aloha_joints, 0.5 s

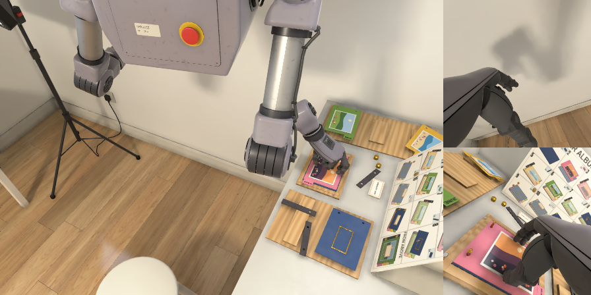R joints -33 -2 99 -39 -77 114, 155 -371 769, 1 -1 -100, -21 -98 1, 61, tips 14 8 124, 24 83 125, 5 86 125, -12 43 56, -28 40 51. L joints 0 21 100 19 -62 4, 487 386 893, 0 0 -100, -100 0 0, 96, tips 15 12 123, 26 -105 124, 5 -106 125, -16 -106 122, -40 -102 103. Torso joints 644. Base. Camera -609 -277 1619, 65 23 -73, 28 -96 -5
[-0.004, 0.368, 1.741, 0.331, -1.080, 0.070, 1.00, 0.015, 0.012, 0.123, 0.026, -0.105, 0.124, 0.005, -0.106, 0.125, -0.016, -0.106, 0.122, -0.040, -0.102, 0.103, -0.583, -0.030, 1.730, -0.689, -1.352, 1.997, 0.64, 0.014, 0.008, 0.124, 0.024, 0.083, 0.125, 0.005, 0.086, 0.125, -0.012, 0.043, 0.056, -0.028, 0.040, 0.051, 0.644, 0.000, 0.000, 0.000]

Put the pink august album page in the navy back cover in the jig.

[-0.004, 0.368, 1.741, 0.331, -1.080, 0.070, 1.00, 0.015, 0.012, 0.123, 0.026, -0.105, 0.124, 0.005, -0.106, 0.125, -0.016, -0.106, 0.122, -0.040, -0.102, 0.103, -0.583, -0.030, 1.731, -0.689, -1.352, 1.997, 0.78, 0.015, 0.002, 0.125, 0.025, 0.092, 0.126, 0.005, 0.092, 0.125, -0.012, 0.040, 0.065, -0.027, 0.037, 0.059, 0.644, 0.000, 0.000, 0.000]
